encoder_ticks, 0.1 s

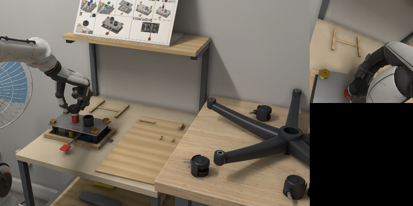R joints -15 -10 119 -44 51 42, 558 70 124, 0 1 -100, 93 -38 -1, 38, tips 22 38 176, 34 96 177, 9 97 177, -15 60 80, -31 59 72. Torso joints 342. Base. Camera -494 -786 785, 81 39 -44, 43 -90 1
1879,1939,3405,1545,2626,2521,38,22,38,176,34,96,177,9,97,177,-15,60,80,-31,59,72,342,0,0,2048

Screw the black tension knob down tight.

1822,1993,3353,1402,2805,2736,23,22,55,172,33,89,175,9,90,175,-15,61,79,-30,59,73,342,0,0,2048
